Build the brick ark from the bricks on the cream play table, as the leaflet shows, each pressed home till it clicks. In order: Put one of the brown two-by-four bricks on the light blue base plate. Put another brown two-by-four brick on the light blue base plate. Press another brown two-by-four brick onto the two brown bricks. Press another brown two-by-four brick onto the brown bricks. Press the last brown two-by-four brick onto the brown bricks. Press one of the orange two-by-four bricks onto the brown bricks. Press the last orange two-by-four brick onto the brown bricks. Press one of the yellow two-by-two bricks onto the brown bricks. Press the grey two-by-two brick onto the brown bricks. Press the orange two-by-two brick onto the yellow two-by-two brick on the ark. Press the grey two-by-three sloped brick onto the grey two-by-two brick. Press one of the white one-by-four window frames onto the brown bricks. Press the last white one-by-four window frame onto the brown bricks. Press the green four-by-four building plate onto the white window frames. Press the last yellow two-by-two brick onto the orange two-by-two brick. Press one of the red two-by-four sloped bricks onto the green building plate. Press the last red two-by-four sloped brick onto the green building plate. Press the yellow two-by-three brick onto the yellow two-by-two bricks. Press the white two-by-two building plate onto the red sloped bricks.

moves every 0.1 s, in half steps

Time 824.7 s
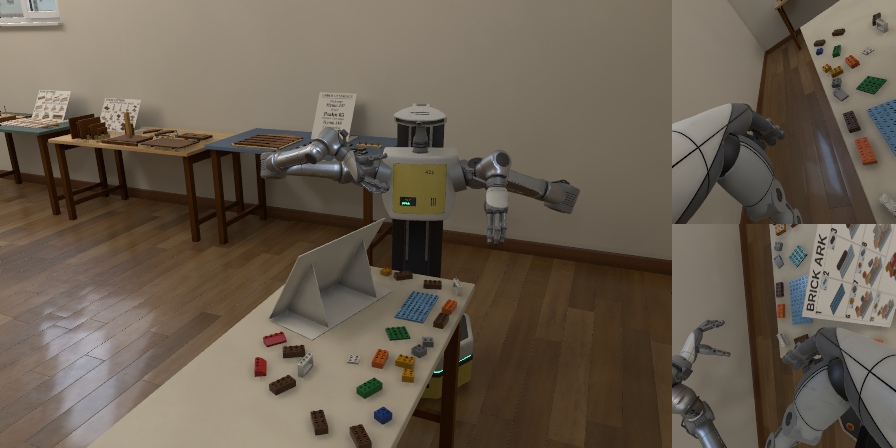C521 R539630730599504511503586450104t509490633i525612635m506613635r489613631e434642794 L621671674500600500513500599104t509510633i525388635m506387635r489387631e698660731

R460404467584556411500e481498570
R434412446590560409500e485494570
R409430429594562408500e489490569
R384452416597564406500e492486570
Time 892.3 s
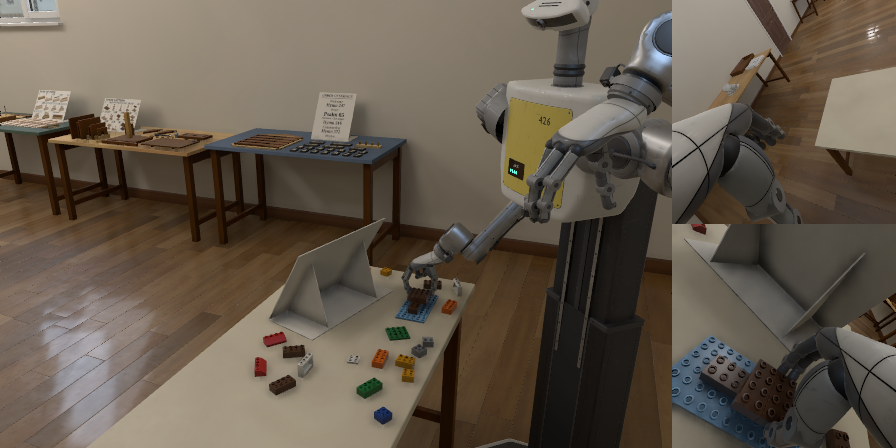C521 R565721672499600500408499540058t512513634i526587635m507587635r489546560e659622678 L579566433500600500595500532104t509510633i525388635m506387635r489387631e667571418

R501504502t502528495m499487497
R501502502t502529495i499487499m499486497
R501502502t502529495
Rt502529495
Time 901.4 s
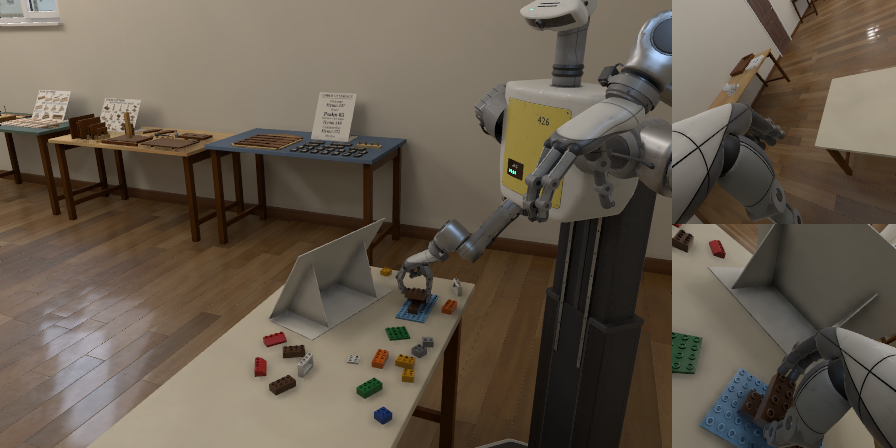C521 R559713657500600500408500540058t512513634i525587635m507587635r489547560e653624681 L578566433500600500595500532104t509510633i525388635m506387635r489387631e667571418

R502514499t502526496
R502528499t502527496
R501530502t502527496
R501522502t502527496
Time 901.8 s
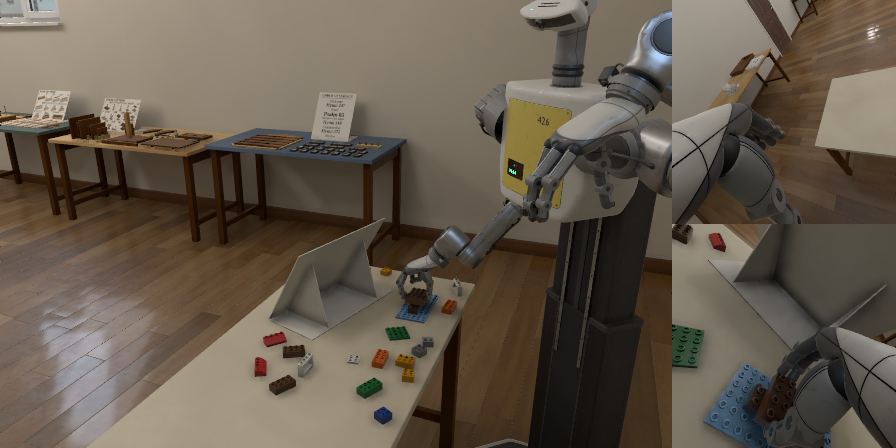C521 R559718657500600500409500540058t512513634i525587635m507587635r489547560e653627678 L578566433500600500595500532104t509510633i525388635m506387635r489387631e667571418

R499512504t502527496i499487499
R499504504t502527496
R501502504t502527495i499487498
R503504503t502528495m500486497
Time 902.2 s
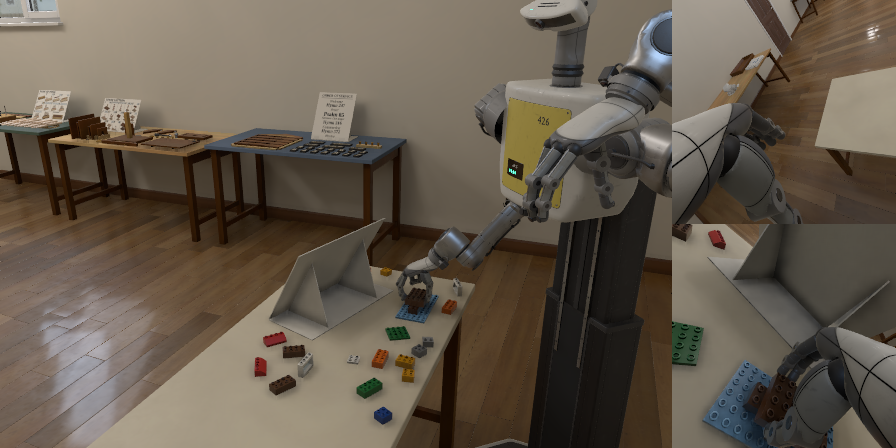C521 R559719657500600500409500540058t512513634i525587636m507587635r489547560e653627678 L578566433500600500595500532104t509510633i525388635m506387635r489387631e667571418

R501504502t502528495
Rt502528495
Rt502527496
Rt502527496
Rt502527496
R501502502t502527496
R501498504t502528495
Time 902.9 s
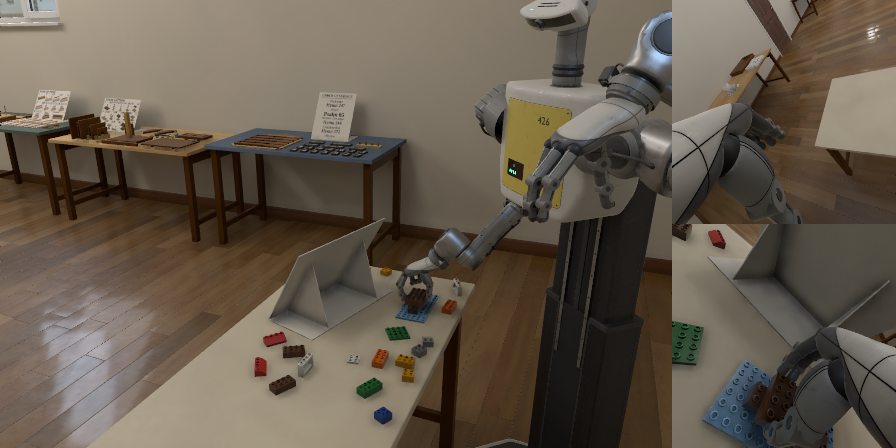C521 R559719657500600500409500540058t512513634i526587635m507587635r489547560e653628678 L578566433500600500595500532104t509510633i525388635m506387635r489387631e667571418

Rt502528495
R499502503t503528495
R499508503t502528495
R501510502t502528496
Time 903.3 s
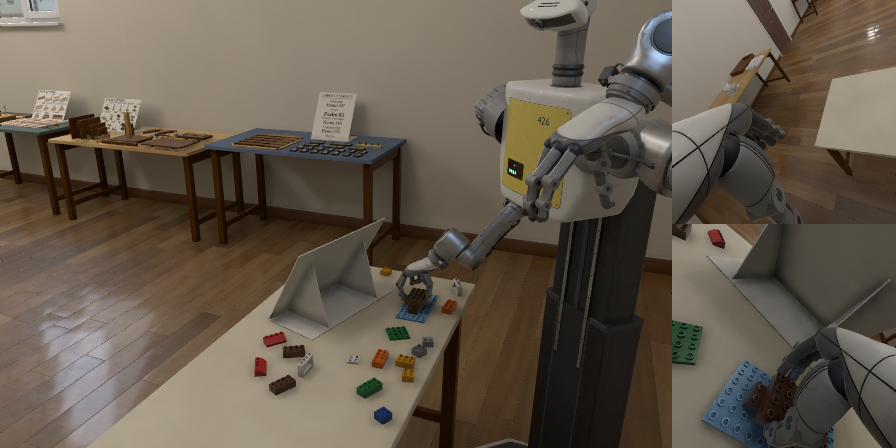C521 R559720657500600500409500540058t512513634i526587635m507587635r489547560e653628678 L578566433500600500595500532104t509510633i525388635m506387635r489387631e667571418

R501514502t503528496
R501518502t503527496m499487497e496508495
R501516502t503527496e497506497
Rt503529495m499487497e499504496
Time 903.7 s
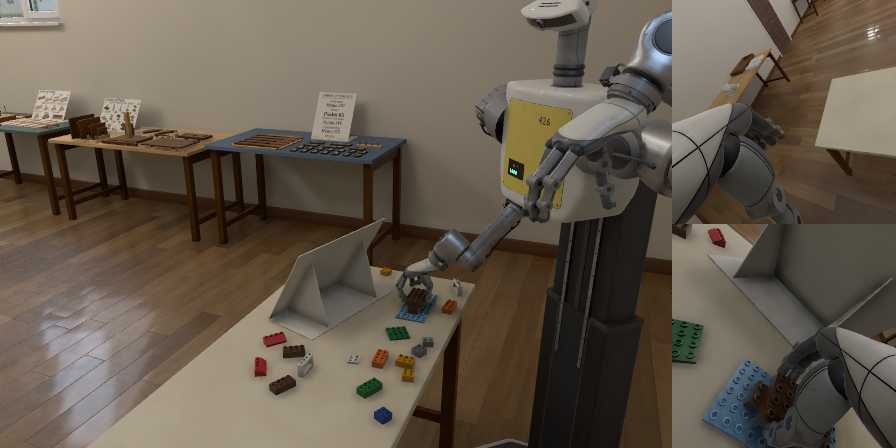C521 R559721657500600500409499540058t512513634i525586635m507587635r489547560e653628677 L579566433500600500595500532104t509510633i525388635m506387635r489387631e667571418

R503510501t503531494i499487499m499486497
R501504502t503531494i499486499
R501500502t503531494
Rt503530494
Rt503530495
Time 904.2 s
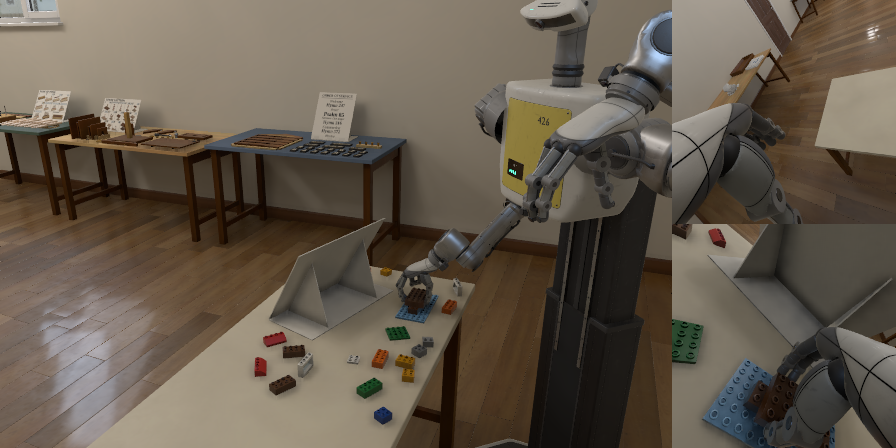C521 R559720657500600500408500540058t512513634i526587636m507587635r489547560e653628677 L578566433500600500595500532104t509510633i525388635m506387635r489387631e667571418

Rt503529495i499486498
Rt503528495i499487498m500486497
Rt501514499i499493500m500493499
Rt500501500i500500501m499500500
Rt500499500i500501500m500501500
hold
Ri500501500m500501500
Rt500499500i500501500
Rt499495500i500504500m500505500
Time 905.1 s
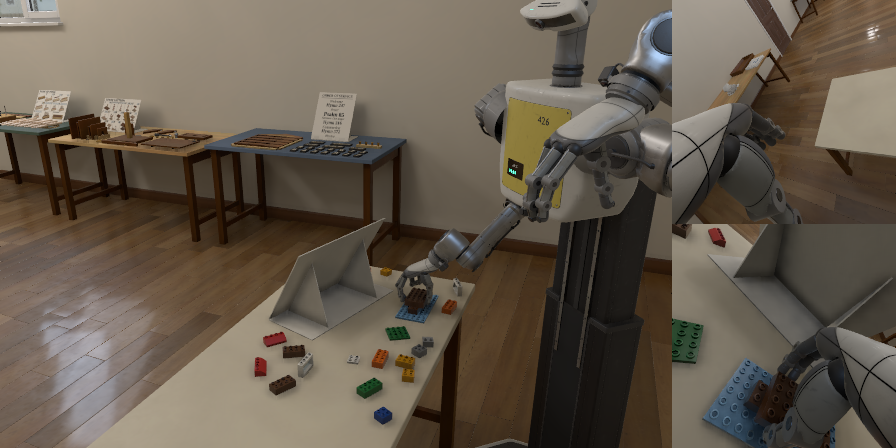C521 R559721657500600500409500540063t512510634i526590636m507590635r489547560e653628677 L578566433500600500595500532104t509510633i525388635m506387635r489387631e667571418

Rt499492500i500507500m500508500r500498505
Rt499492500i500510500m500510500r500497507
Rt499493500i500510500m500509500r500497507
Rr500499506
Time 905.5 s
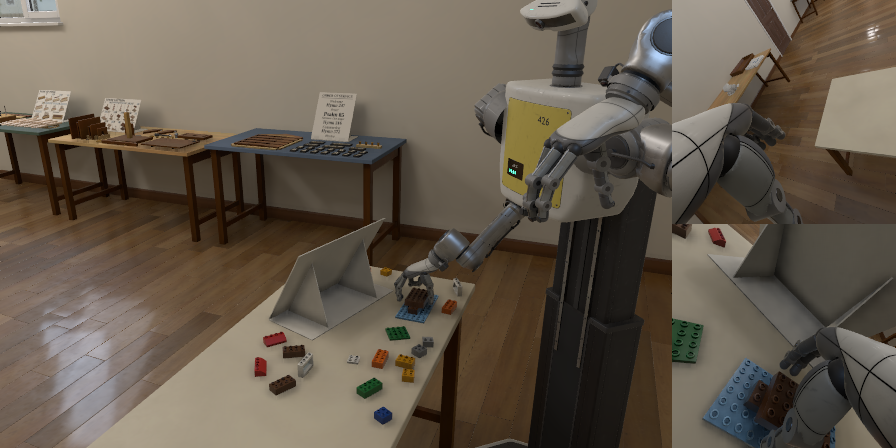C521 R559721657500600500409500540085t510500634i526602636m507602635r489543568e653628677 L578566433500600500595500532104t509510633i525388635m506387635r489387631e667571418

hold
hold
Rr500500501
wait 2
R499488498
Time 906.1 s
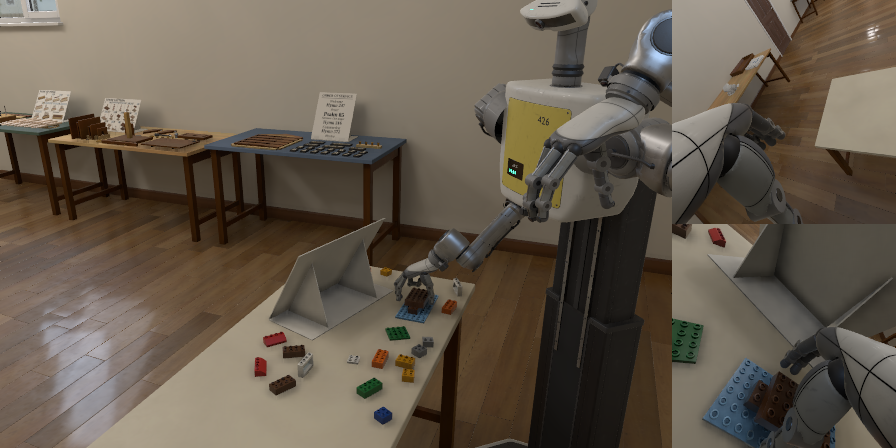C521 R559720657500600500409500540088t510499634i526603636m507603635r489543571e653628677 L578566433500600500595500532104t509510633i525388635m506387635r489387631e667571418

R494466496500498500500e499486517
R484442482500494500500e489482531
R467428465498486501500e473486539
R453426453500482500500e454496539
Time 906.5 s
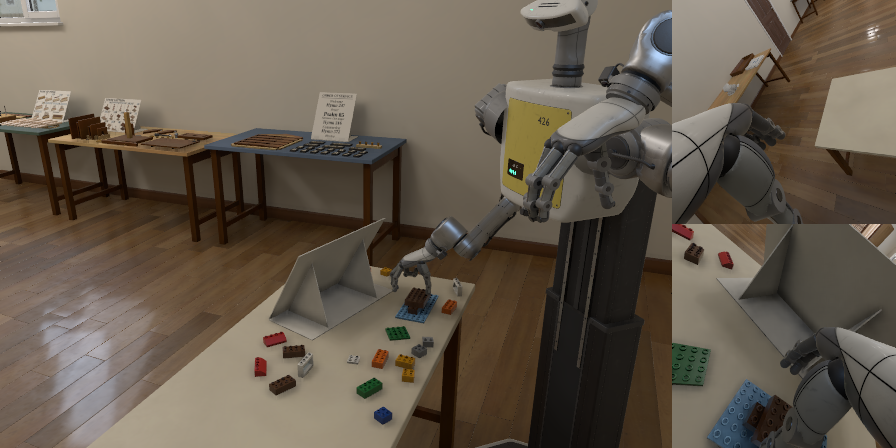C521 R554708652499600500406499534088t510499634i526603636m507603635r489543571e650625683 L578566433500600500595500532104t509510633i525388635m506387635r489387631e667571418

R443432443500478500500e438506535
R437438437500476500500e425516529
R436446435500476500500e415522524
R434452434499476498500
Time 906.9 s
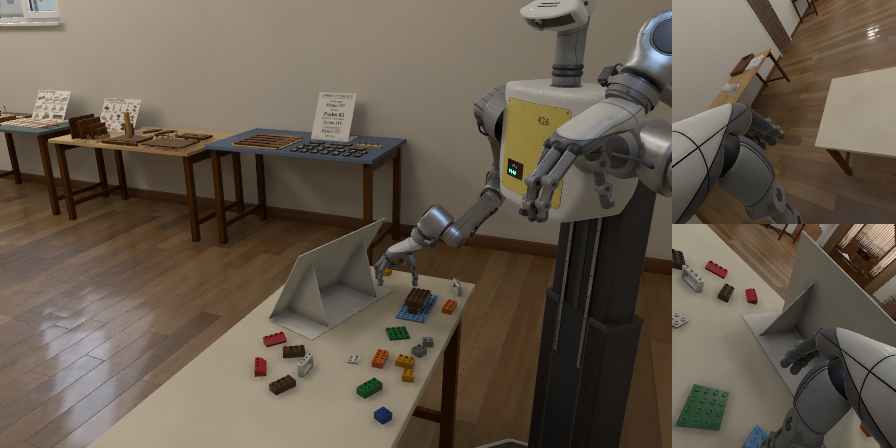C521 R541695638499600501402499518088t510499634i526603636m507603635r489543571e635628689 L578566433500600500595500532104t509510633i525388635m506387635r489387631e667571418

R429458433497476499500
R427462434498476501500
R427466432498478501500e392528494
R424470430500478500500
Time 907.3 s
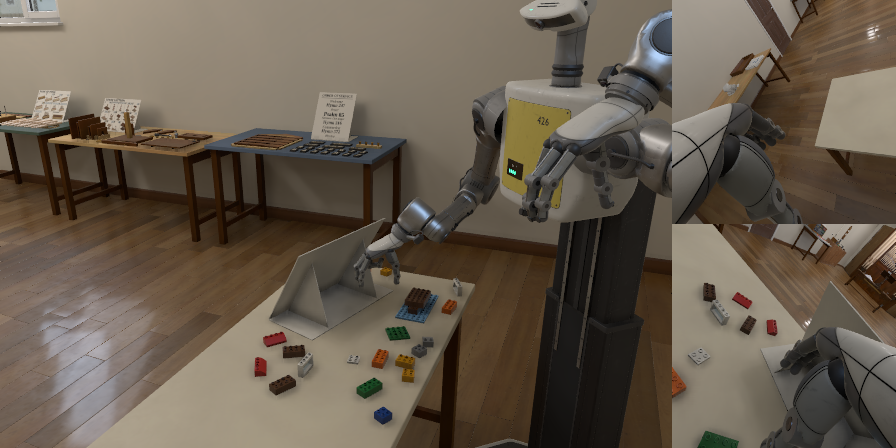C521 R525687623499600500400499501088t510499634i526603636m507603635r489543571e614635689 L578566433500600500595500532104t509510633i525388635m506387635r489387631e667571418

R424474430500478500500
R424480430498478501500
R422484431498478501500
R422490431498478501500e394508466
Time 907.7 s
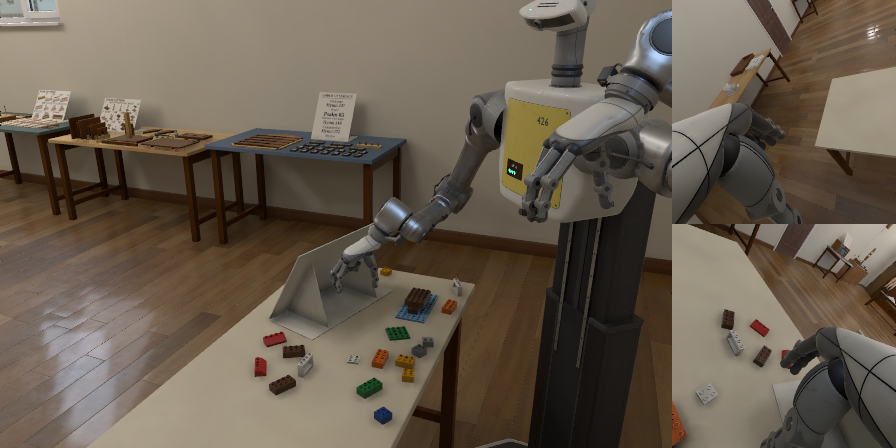C521 R508684607500600501401500484088t510499634i526603636m507603635r489543571e591640682 L578566433500600500595500532104t509510633i525388635m506387635r489387631e667571418

R422496431498478501500
R422504431498478501500
R424510430498480501500
R426518430498480501500
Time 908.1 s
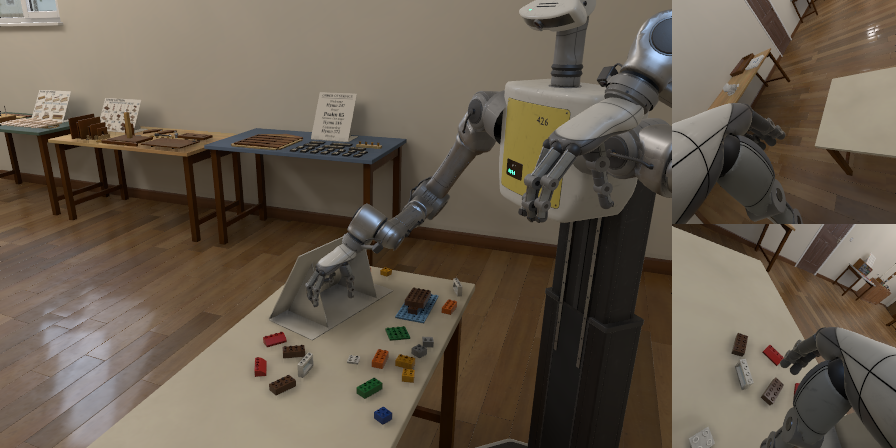C521 R492686592500600501405500469088t510499634i526603636m507603635r489543571e570641673 L578566433500600500595500532104t509510633i525388635m506387635r489387631e667571418

R427526432498478501500
R429534433498478501500
R434542434498480501500
R438550434498480501500
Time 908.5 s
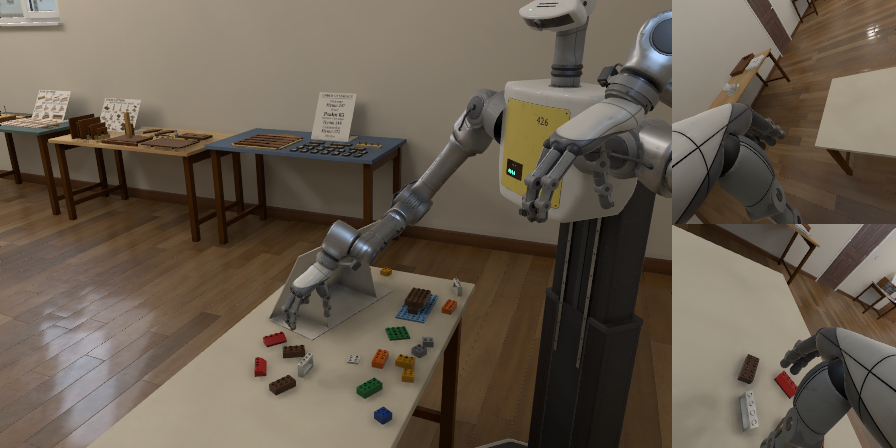C521 R476694577501600501411501454088t510499634i526603636m507603635r489543571e555641660 L578566433500600500595500532104t509510633i525388635m506387635r489387631e667571418

R441556437499480503500
R444564441499482503500e451494430
R449570443496482501500
R456570449496484501500
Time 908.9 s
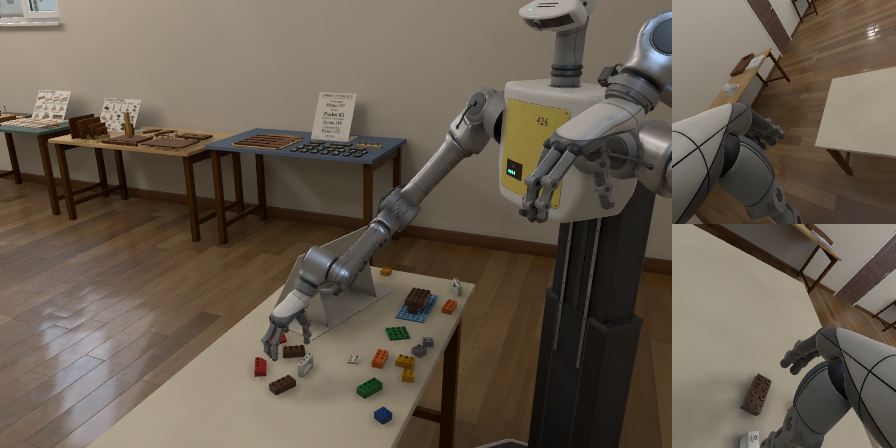C521 R464708563501600500419501442088t510499634i526603636m507603635r489543571e544639644 L578566433500600500595500532104t509510633i525388635m506387635r489387631e668571418

R465570459499486503500
R476560472499490503500
R489546485
R496530495
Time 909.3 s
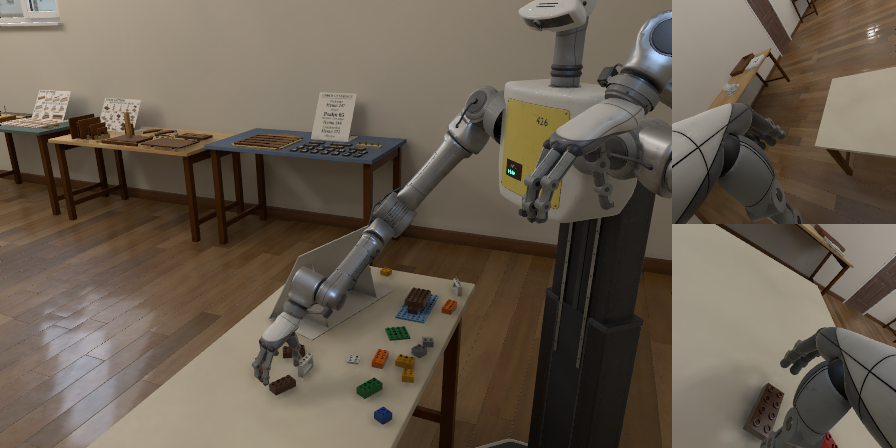C521 R459719557501600500422501437088t510499634i526603636m507603635r489543571e539638631 L578566433500600500595500532104t509510633i525388635m506387635r489387631e667571418

R501514502499500503500
hold
R503500503
R503500501500500500500
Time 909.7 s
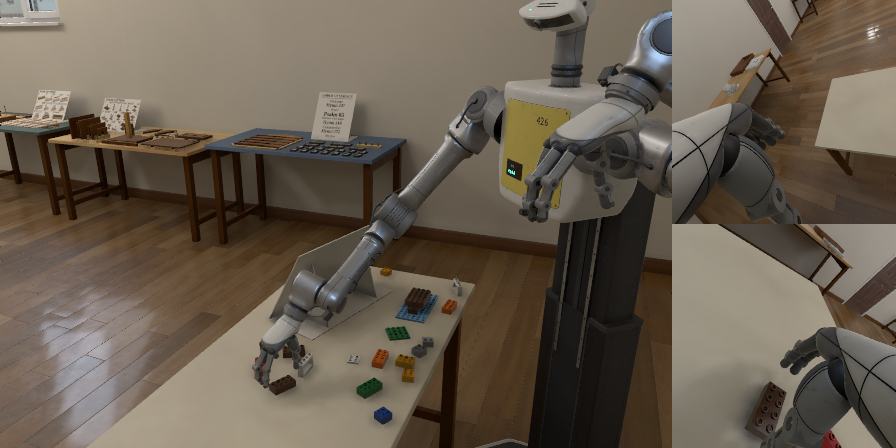C521 R459720557500600500423500437088t510499634i526603636m507603635r489543571e539639629 L578566433500600500595500532104t509510633i525388635m506387635r489387631e668571418

R504502501t500502500i500498500m500497500
R507506502t501506500i500495500m500493500
R508516504500502500500t501509500i500492500m500490500
R506530504t502510500i500490500m500490500
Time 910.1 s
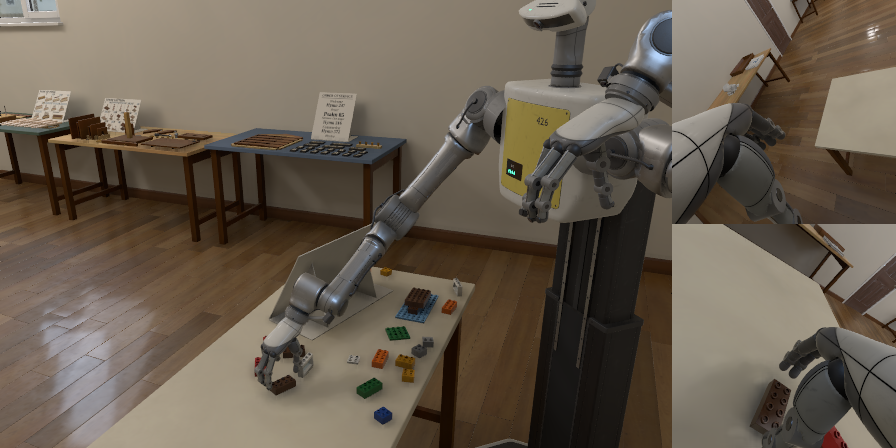C521 R460723557500600500422500437072t511507634i526596636m507594635r489543571e540640628 L578566433500600500595500532104t509510633i525388635m506387635r489387631e668571418

R503532503t502510500i500490500m500490500
R503520501t502510500i500490500m500495500
R501508502t500498500i500497500m500499500
Rt500505500m500497500
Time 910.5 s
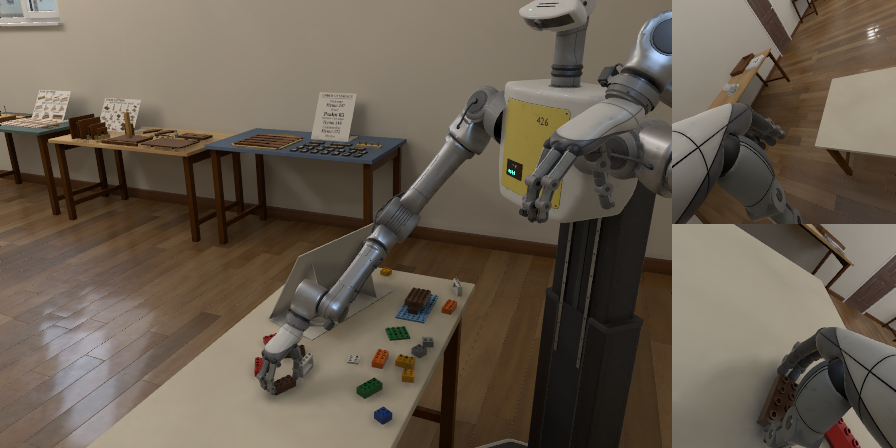C521 R460727557500600500422500437062t512511634i526588636m507589635r489543571e541640625 L578566433500600500595500532104t509510633i525388635m506387635r489387631e667571418

Rt501520498i499492499m500490498r500500498
Rt503533494i499485498m500484496r500500497
Rt503536492i499483497m499482495r500500497
Rt503537491i499481497m499480495r500500497
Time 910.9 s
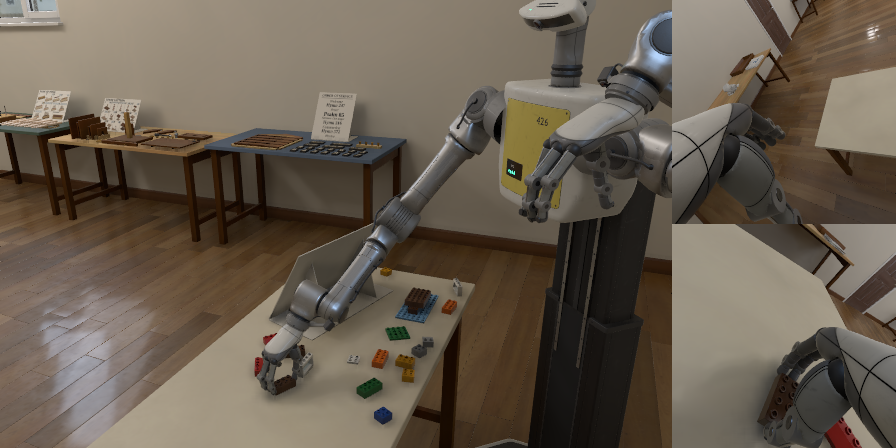C521 R460727558500600500422500437057t513514634i526587635m507587635r489543568e541640625 L578566433500600500595500532104t509510633i525388635m506387635r489387631e667571418

Rt503536491r500500497
Rt503535492i498483497m499481495r500500497
R501490502t502532494i498484498m499483496r500501497
R501478502t502528495i499486498m499485497r500501497
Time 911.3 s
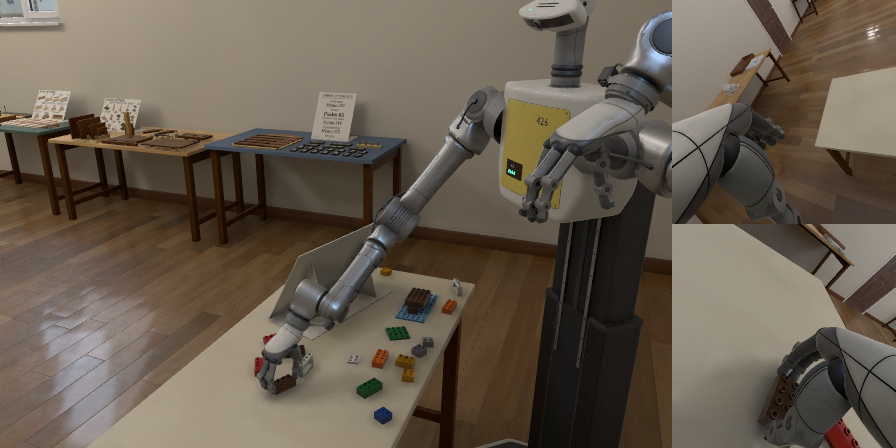C521 R460726557500600500422500437058t512513634i525587635m507587635r489544564e541640625 L578566433500600500595500532104t509510633i525388635m506387635r489387631e668571418

R501460502t502525496i499488499m500487498r500501497
R503440501t501523497i499489499m500488498
R503446503t501521497i499490499r500501498
R503472503t501521497m500489498
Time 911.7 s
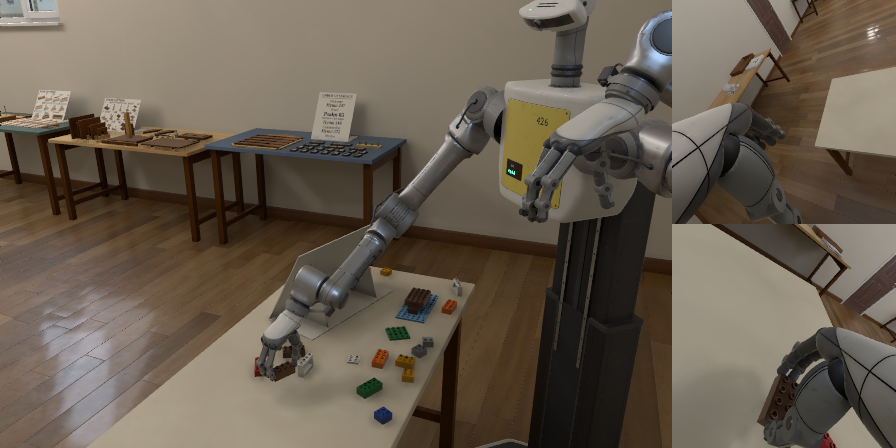C521 R460716558500600500422500437058t512513634i526587636m507587635r489545561e540639632 L578566433500600500595500532104t509510633i525388635m506387635r489387631e668571418

Rt501524497i499489499m499487498r500502499
Rt502527496i499487499m499486497
Rt502528495i499486498m499485496
R507488508500502500500t502529495
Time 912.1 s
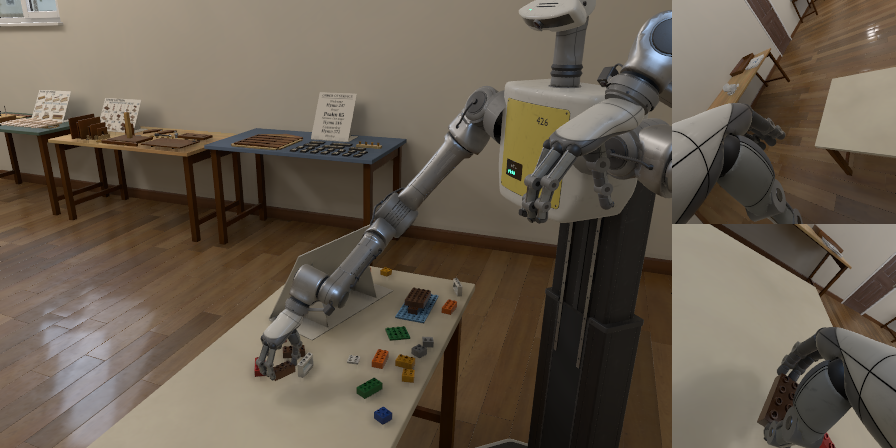C521 R461716557500600500422500437058t512513634i526587635m507587635r489547560e540639632 L578566433500600500595500532104t509510633i525388635m506387635r489387631e668571418

R518470522500508500500t502529495
R533454542500514500500t502528495m500486497e524506559
R547442558498518501500t502528495
R557436570500522500500t502528495i499487498
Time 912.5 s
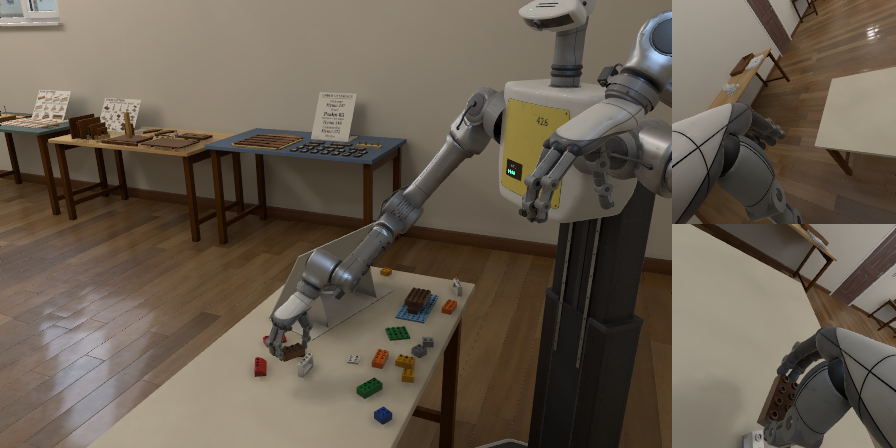C521 R468705567499600500416499446058t512513634i526587635m507587635r489547560e546641644 L578566433500600500595500532104t509510633i525388635m506387635r489387631e667571418

R563440574499524498500t502528495
R565446575499524498500t502528496
R565454575501524497500t502528496i499488499
R568460578502524499500t502528495
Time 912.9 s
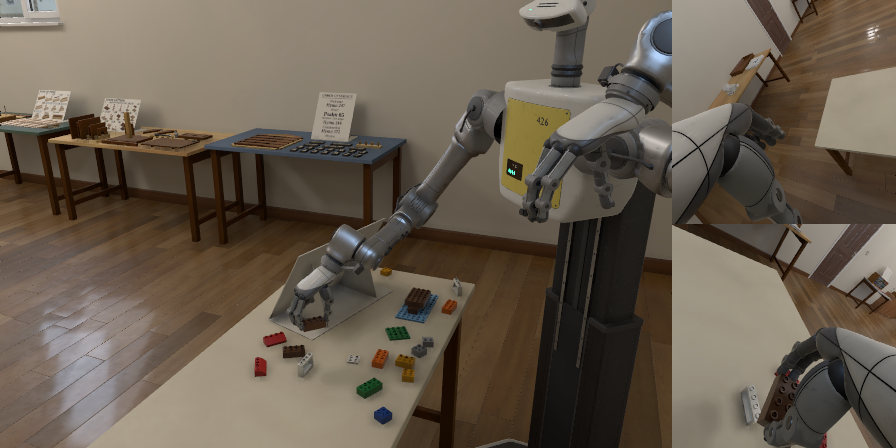C521 R481694582499600499407499463058t512513634i526587635m507587635r489547560e559643660 L578566433500600500595500532104t509510633i525388635m506387635r489387631e668571418

R570468582502522499500t502527496
R573478585501522497500t502527496m499487497e573496560
R575490585501522497500t502527496e577494559
R575500587501522497500t502527496e583492554
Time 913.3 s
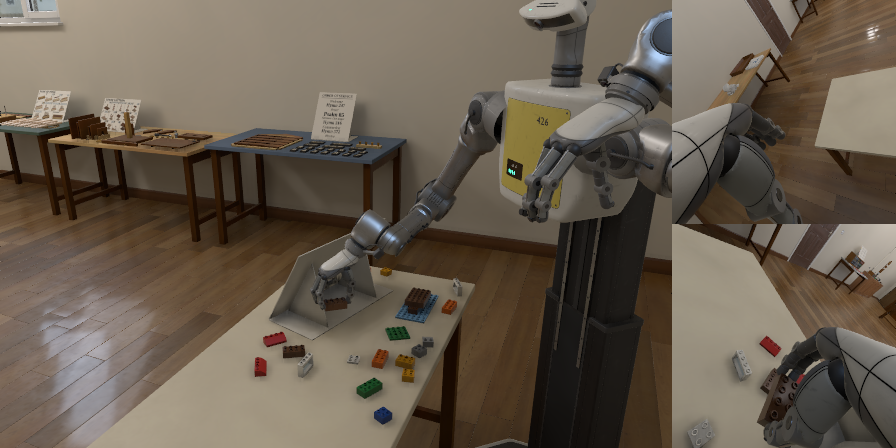C521 R497690600500600500402499478058t512513634i526587636m507587635r489547560e576643673 L578566433500600500595500532104t509510633i525388635m506387635r489387631e667571418

R575508585499522498500t502527495e590490548
R575512585500522500500t502527495e593486545
R576518584502520499500t502527495m500486497
R574524583502518499500t502528495i499487498
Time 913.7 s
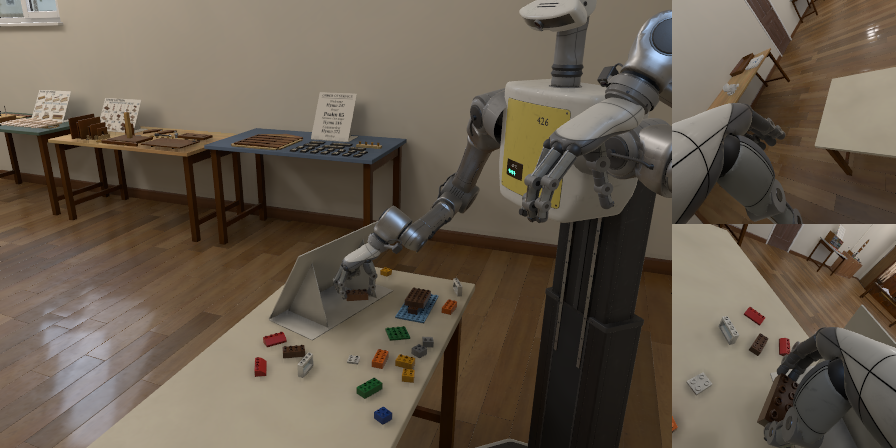C521 R512693617500600499400500493058t512513634i526587636m507587635r489547560e596640683 L578566433500600500595500532104t509510633i525388635m506387635r489387631e667571418

R574526583502518499500t502528495
R573528581502518499500t502527496
R573528581500518500500t502527496m499486497e594466522
R573528581500518500500t502527496i498488499e593462520
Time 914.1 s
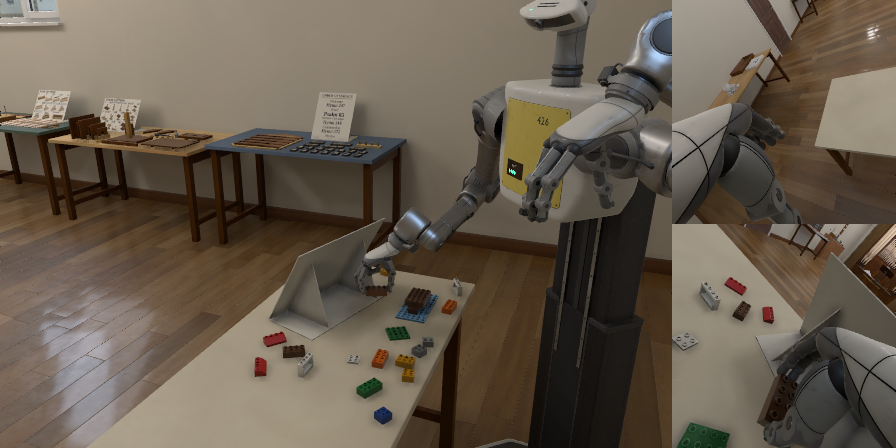C521 R528699635500600499400500506058t512513634i526587635m507587635r489547560e617634689 L578566433500600500595500532104t509510633i525388635m506387635r489387631e667571418

R573528581500518500500t502526496m499487497e592462511
R575526580500518500500t502526496e590462506
R576522582502518499500t502527496
R575520580502518499500t502527496
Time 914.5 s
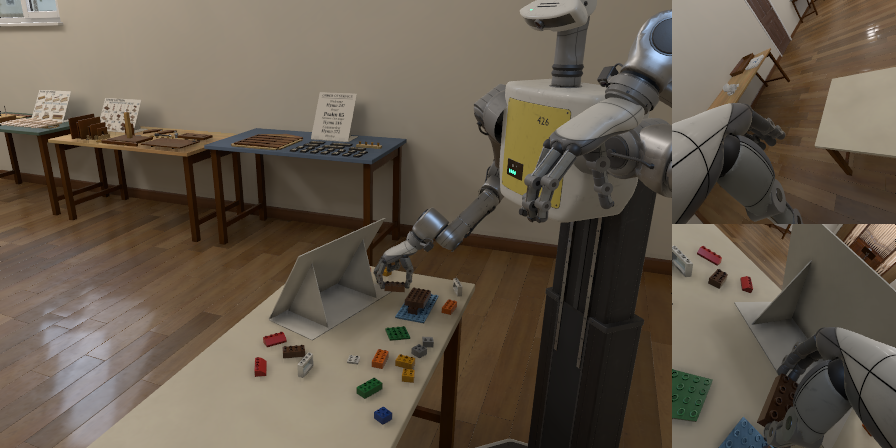C521 R543704652500600500402500519058t512513634i525587636m507587635r489547560e636625691 L578566433500600500595500532104t509510633i525388635m506387635r489387631e667571418

R575518580500518500500t502527496m500486497
R574516583500518500500t502527496
R574514583500518500500t502527496e575458484
R570516576502516499500t502527496e565464480
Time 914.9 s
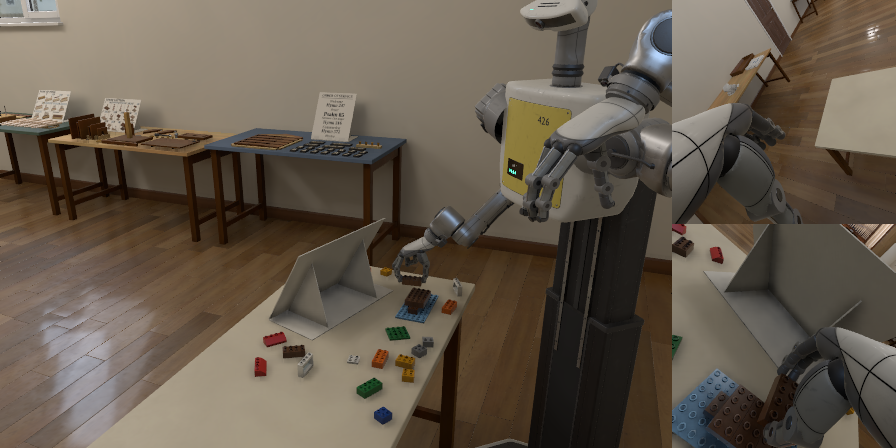C521 R559707669500600499405501532058t512513634i525587636m507587635r489547560e653616689 L578566433500600500595500532104t509510633i525388635m506387635r489387631e667571418

R563518568503514501500t502527496e555476475
R549522551501512502500t502527496e540490474
R532526534500508500500t502527496
R514522516t502527496
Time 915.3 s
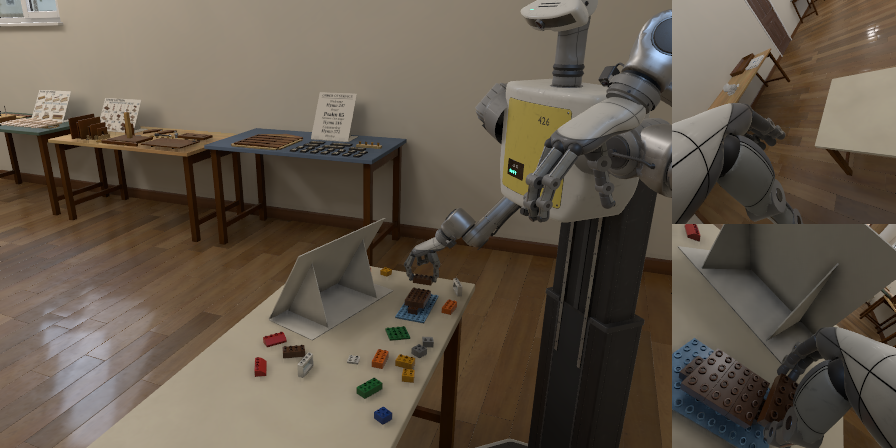C521 R568712679500600500408500539058t512513634i525587636m507587635r489547560e662613684 L579566433500600500595500532104t509510633i525388635m506387635r489387631e667571418

R504512507502502499500t502527496
Rt502527496
Rt502527496
Rt502527496
Rt502527496
Rt501527496
R498500501t501527496
Rt501527496m499486497
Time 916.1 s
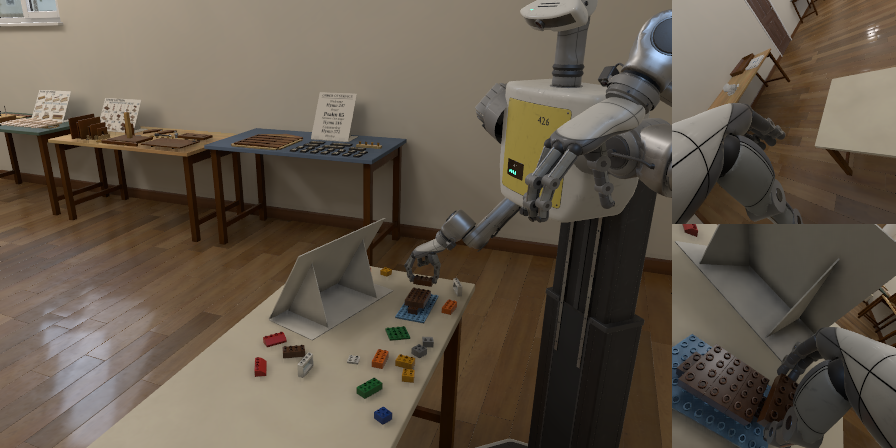C521 R568713679500600500408500539058t512513634i525587636m507587635r489547560e663614683 L578566433500600500595500532104t509510633i525388635m506387635r489387631e667571418

Rt501527495i500488498
Rt501528495
Rt501528495
Rt501528495
R501502502t501528495
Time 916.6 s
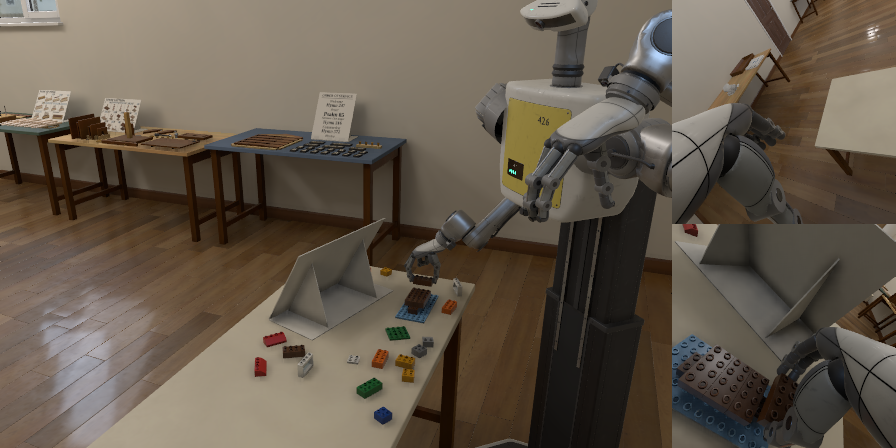C521 R568713679500600500408500539058t512513634i526587635m507587635r489547560e662614683 L578566433500600500595500532104t509510633i525388635m506387635r489387631e667571418

R501508502498502501500t501527496
R500522500t501527496
R500532500t501527496
R500526500t501527496
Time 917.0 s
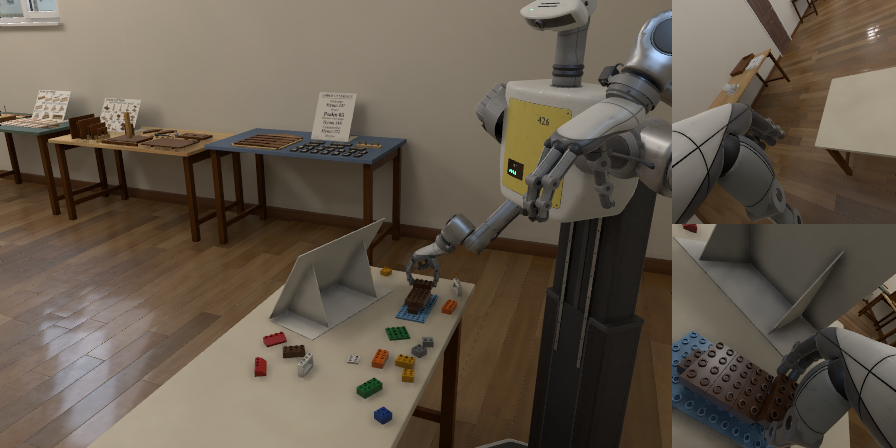C521 R568717679500600500408500540058t512513634i526587635m507587635r489547560e662617680 L578566433500600500595500532104t509510633i525388635m506387635r489387631e667571418

R500516500t501527495i499488499
R500508500t501528495
R499504498t502528495
R499504498t501528495
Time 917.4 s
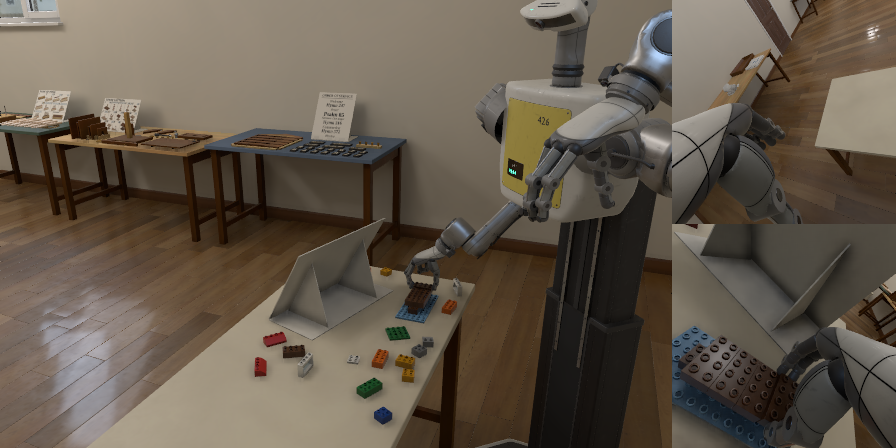C521 R568719679500600500408500540058t512513634i526587635m507587635r489547560e662619679 L578566433500600500595500532104t509510633i525388635m506387635r489387631e667571418

Rt501528495
R500502500t501527495
Rt501527496
Rt501527496
Rt501527496
Rt501526496
R501498502t501527496
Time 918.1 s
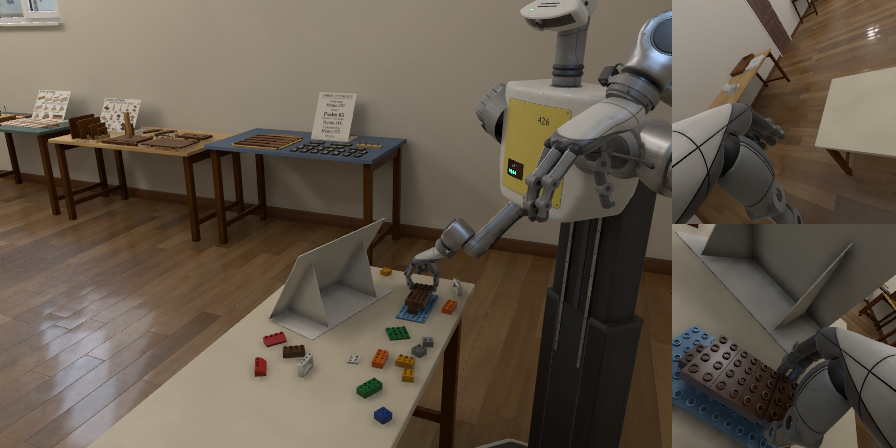C521 R568720678500600500408500540058t512513634i526587635m507587635r489547560e662619678 L578566433500600500595500532104t509510633i525388635m506387635r489387631e667571418

R501496502t501527496
R501500502t501527496
R500506500t501527496
R500508500t501527496
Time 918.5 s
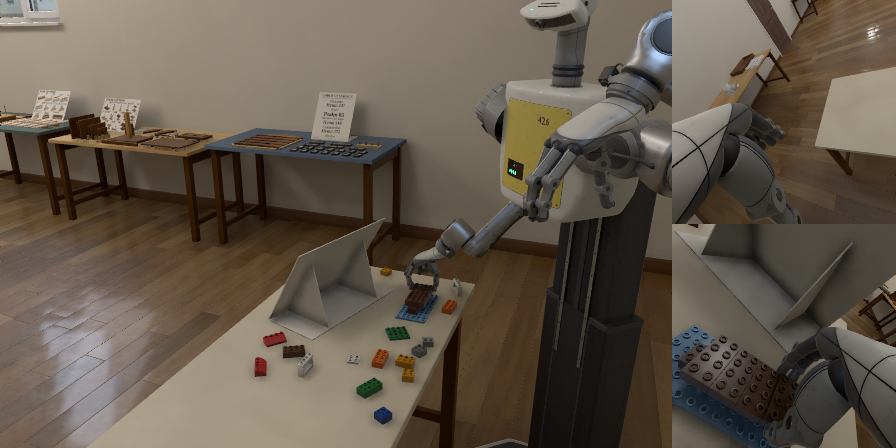C521 R568720678500600500408500540058t512513634i526587635m507587635r489547560e662619678 L578566433500600500595500532104t509510633i525388635m506387635r489387631e667571418

R501510502t501527496
R501512502t501527496
R500514500t501527496
Rt501527496
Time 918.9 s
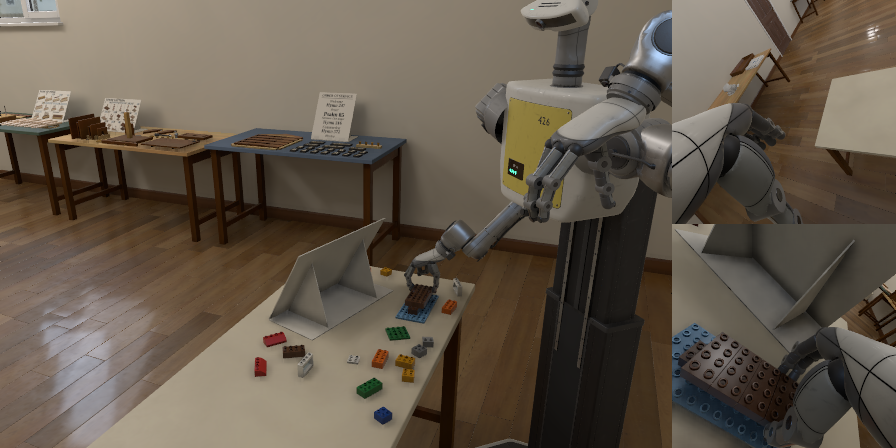C521 R568721678500600500408500540058t512513634i526587635m507587635r489547560e662620677 L579566433500600500595500532104t509510633i525388635m506387635r489387631e667571418

Rt501528495
R501504502t502528495
R501500502t502529495i499487499
Rt502529495
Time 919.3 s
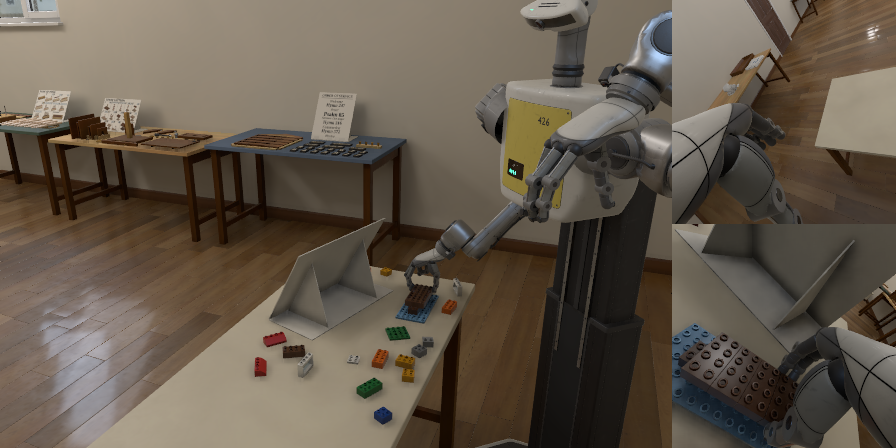C521 R568721678500600500408500540058t512513634i526587636m507587635r489547560e662620678 L578566433500600500595500532104t509510633i525388635m506387635r489387631e667571418

Rt502529494m500485496
Rt502529495
Rt501528495
Rt501521497i499490499m499489498
Rt500507500i500497500m500496500
Rt500499500i500501500m500501500
hold
Ri500501500m500501500
Rt500499500i500501500
Rt500498500i500503500m500503500
Rt499494500i500506500m500507500r500499503
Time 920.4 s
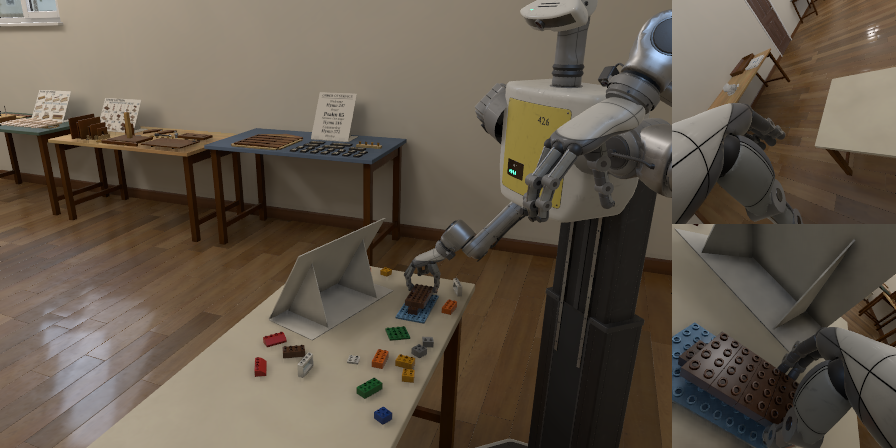C521 R568721678500600500408500540065t512510634i526591636m507591636r489547560e662620677 L578566433500600500595500532104t509510633i525388635m506387635r489387631e667571418

Rt499493500i500509500m500509500r500497506
Rt499492500i500510500m499509500r500497507
Rt499494500m499507500r500498507
hold
